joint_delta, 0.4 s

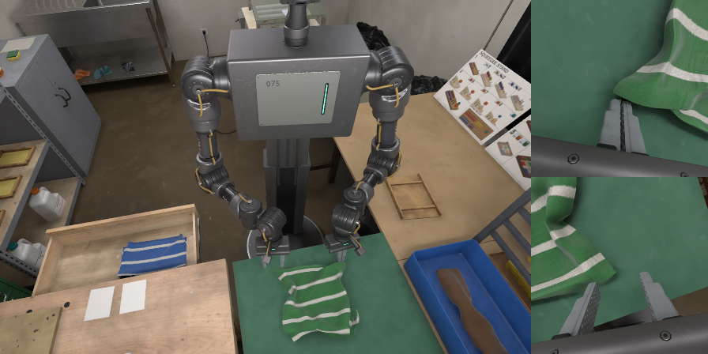R joints 3 8 -39 106 -15 -93 55, 382 -81 889, 24 0 -97, 0 -100 0, 50. L joints -3 17 -39 110 7 -89 48, 362 164 866, 23 5 -97, 23 -97 0, 2. Torso joints 944. Base. Camera 784 -81 1864, -63 -1 -77, 2 100 -4

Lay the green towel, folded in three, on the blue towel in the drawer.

L440479609523456523369498
